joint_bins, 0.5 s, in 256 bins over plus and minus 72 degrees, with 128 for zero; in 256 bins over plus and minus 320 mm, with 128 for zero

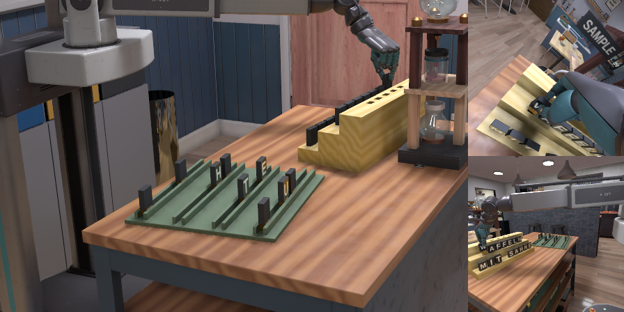R joints -25 86 217 -25 -57 45, 791 294 153, 1 0 -100, 98 -19 1, 0, tips 16 42 121, 16 65 122, 7 33 70, -8 28 64, -17 31 57. Torso joints 700. Camera 1322 -1745 664, -42 85 -33, 90 42 -5

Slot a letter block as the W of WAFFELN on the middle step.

128 127 128 128 129 128 0 128 128 128 128 128 128 128 128 128 128 128 128 128 128 128 128
